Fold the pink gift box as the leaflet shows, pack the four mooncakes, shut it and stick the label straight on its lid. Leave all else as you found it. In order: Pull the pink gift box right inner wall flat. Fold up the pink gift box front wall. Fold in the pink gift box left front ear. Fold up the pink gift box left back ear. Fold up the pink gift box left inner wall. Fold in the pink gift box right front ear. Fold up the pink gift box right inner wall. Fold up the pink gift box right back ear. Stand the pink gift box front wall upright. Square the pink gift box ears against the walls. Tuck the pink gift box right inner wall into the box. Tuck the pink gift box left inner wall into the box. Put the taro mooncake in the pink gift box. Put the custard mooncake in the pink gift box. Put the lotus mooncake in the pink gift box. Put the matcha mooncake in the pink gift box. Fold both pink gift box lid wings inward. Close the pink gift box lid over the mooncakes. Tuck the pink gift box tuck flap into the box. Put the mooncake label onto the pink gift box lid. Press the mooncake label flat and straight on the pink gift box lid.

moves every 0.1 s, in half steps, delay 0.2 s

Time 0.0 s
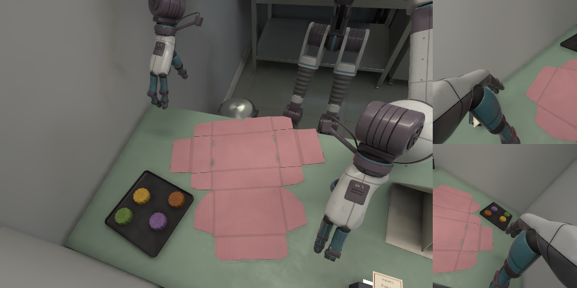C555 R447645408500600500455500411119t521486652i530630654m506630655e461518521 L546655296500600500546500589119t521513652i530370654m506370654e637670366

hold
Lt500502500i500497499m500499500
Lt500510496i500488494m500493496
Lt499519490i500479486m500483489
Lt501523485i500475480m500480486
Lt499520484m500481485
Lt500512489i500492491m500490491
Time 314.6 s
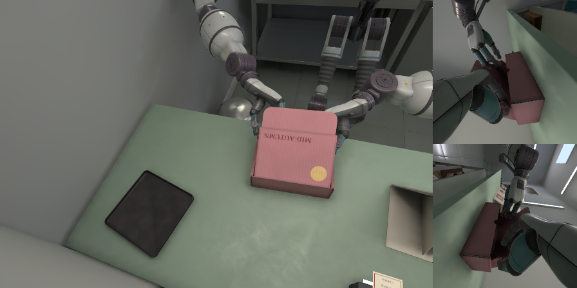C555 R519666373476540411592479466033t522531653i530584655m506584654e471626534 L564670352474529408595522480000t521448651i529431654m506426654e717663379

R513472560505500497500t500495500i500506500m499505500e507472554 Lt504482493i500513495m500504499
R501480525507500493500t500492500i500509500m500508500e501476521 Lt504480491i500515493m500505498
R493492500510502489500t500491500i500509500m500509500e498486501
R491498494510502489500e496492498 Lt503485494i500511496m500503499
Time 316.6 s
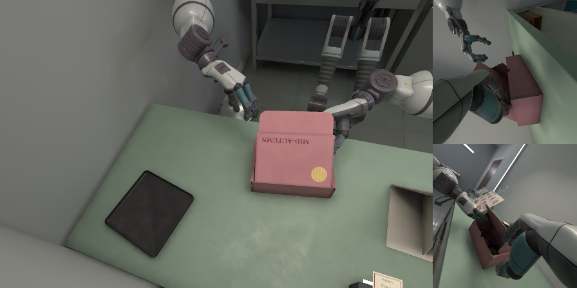C555 R503652384522590463555457428055t521520653i530595655m506596655e470617533 L564670352474529408596522480000t522447651i530431654m506426654e717663379

hold
hold
R492498475511502503500
R479494435528504507500e495494404
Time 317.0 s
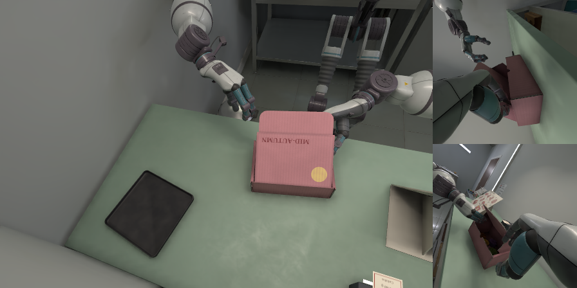C555 R502652384524591466552458426055t521520653i530595655m506596655e470617532 L564670352474529408596522480000t522447651i530431654m506426654e717663379

R473492402540506511500e499484357
R471490391545508512500e509476339
R472488393545510512500e521468332 Lt505480491i499514494m500506498
R472488393543510513500e536462330 Lt506478490i499516493m500507497
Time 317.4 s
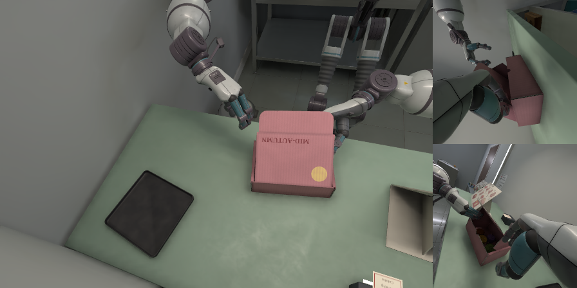C555 R498651374521596480552472419055t521520653i530595655m506596655e469616515 L564670353474529408596522480000t522447651i530431654m506426654e717663379

R482492398542508514500e550458329
R501496403542506514500e565456334
R529506414540504515500e573462347
R558510422535502516500e579468360 Lt505481492i499514494m500506498
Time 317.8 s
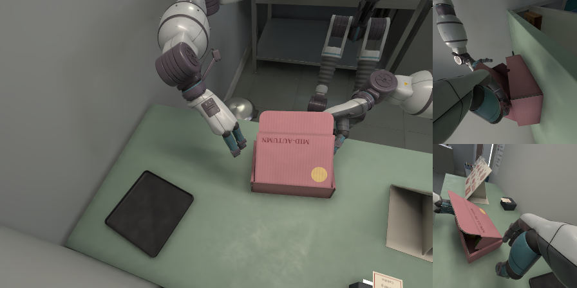C555 R492649354513599510548502412055t521520653i530595655m506596655e476609480 L564670352475529408596522481000t522447651i530431654m506426654e717663379

R576518430534500517500e586480372 Lt505479491i499515494
R586522433533500515500e596484373 Lt506478489i499516493m501507497
R591528437533500515500e606490379 Lt506478490
R590534440533500515500e622496381
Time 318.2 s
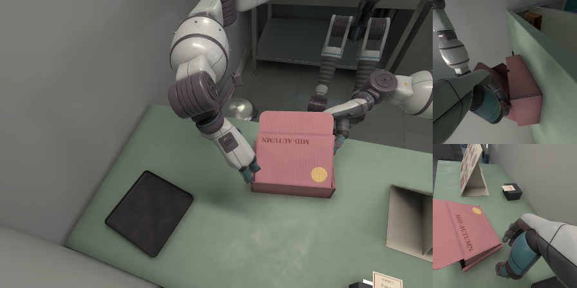C555 R500651340507594533545527415055t521520653i530595655m506596655e492603450 L564670352475529408596522481000t522447651i530431654m506426654e717663379

R583544456525500510500
R571558478513500506500
R544560499 Lt503488496i499508497m500504499
R517540508 Lt501500500i500500501m500501500
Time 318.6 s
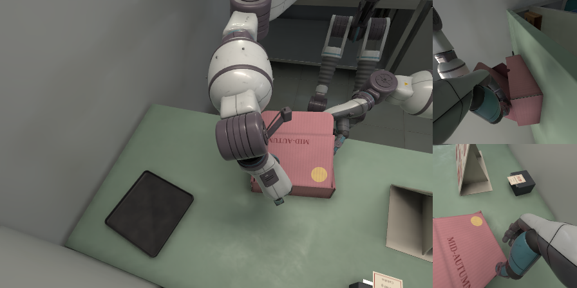C555 R520658328498583556541551425055t521520653i530595655m506596655e515603427 L564670352474529408596522481000t522447651i530431654m507426654e717663379

R503524512 Lt500501500i500499500m500500499
R503518512 Lm500499500
R504514510 L502490518509492499500t501500499i500499499
L501472556523480495500i500499500m500499500
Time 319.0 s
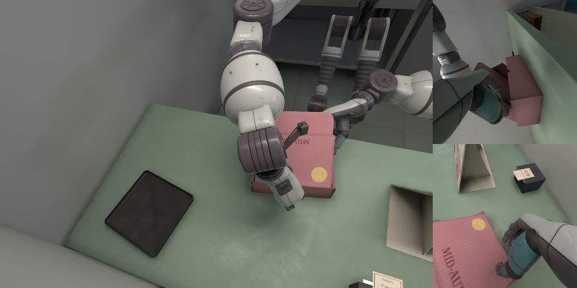C555 R525667329497582557541553426055t521520653i530595655m506596655e514608427 L564670352474529408596522480001t522449651i530430655m507425655e717663379

L505458588525478494500t501505500i500495500m500495500e433496482
R497500502500500500500 L510452600514488496500t500514501i500491500m500491499e445498487
R498502501e500494500 L507460599516496495500t500509502i500496501m500497500e449496489
L496472596534500491500t499508502i500495501m499497500e433490487
